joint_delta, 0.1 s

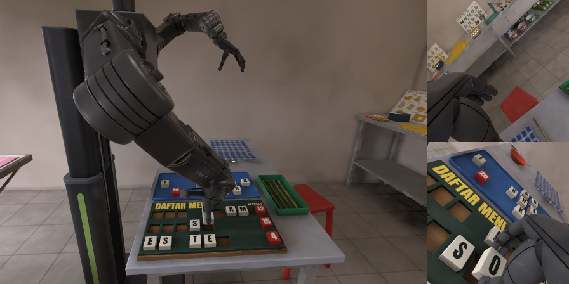R joints 47 70 -99 108 103 -27 -77, 299 -239 61, 0 0 -100, 2 100 0, 31, tips 12 15 104, 20 59 105, 5 59 105, -9 36 47, -18 35 43. L joints 147 60 -127 135 83 -69 73, 429 201 470, 0 0 -100, -100 0 0, 81, tips 13 10 103, 18 -89 104, 3 -90 105, -11 -90 102, -24 -88 86. Torso joints 832. Base. Camera 241 -796 482, 11 94 -32, 99 -11 3

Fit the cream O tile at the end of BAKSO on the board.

R491484501481508501483485t501515497i499493499m500494498r500500500l500500500 B500500500
